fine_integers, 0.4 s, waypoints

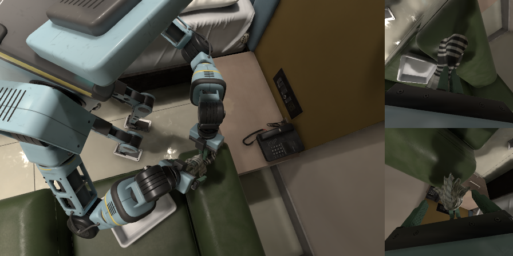R 445 -244 347, 38 36 -85, -91 33 -27, 105. L 486 -169 294, 10 -43 -90, 90 -34 26, 6. Camera 434 -341 1049, -2 33 -94, 97 23 6
44520,-24383,34671,-15600,20662,819,10524,48644,-16880,29392,22610,14866,-2195,571

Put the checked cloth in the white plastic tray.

47072,-21722,28565,-15603,20660,824,10524,48658,-16862,29386,22602,14870,-2195,331
